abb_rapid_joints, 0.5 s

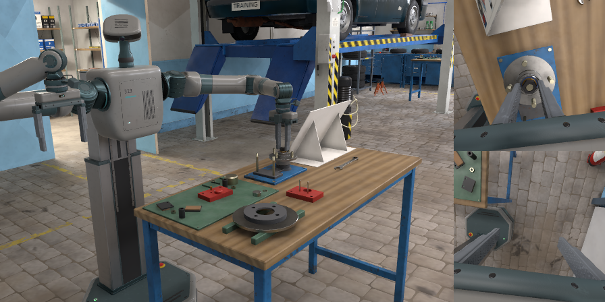R joints 46 89 -13 134 -66 114 -130, 325 -455 297, 0 0 -100, 0 -100 0, 128. L joints 73 73 -73 107 85 -92 119, 523 483 108, 0 0 -100, 100 -7 0, 38. Torso joints 740. Base. Camera 1609 -1095 621, -65 71 -27, 75 67 -3
T_ROB_R: MoveAbsJ [46.0,88.9,-12.9,134.2,-66.2,113.6,-130.2], vmax, fine, tool0;
T_ROB_R: g_MoveTo 128.0;
T_ROB_L: MoveAbsJ [72.9,73.1,-73.3,107.1,85.2,-91.5,119.4], vmax, fine, tool0;
T_ROB_L: g_MoveTo 37.9;
Set_torso [740.3];
Set_base [0.0,0.0,0.0];

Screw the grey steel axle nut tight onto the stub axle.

T_ROB_L: MoveAbsJ [72.3,72.9,-72.6,107.1,85.0,-92.0,135.8], vmax, fine, tool0;
Set_base [0.0,0.1,0.0];
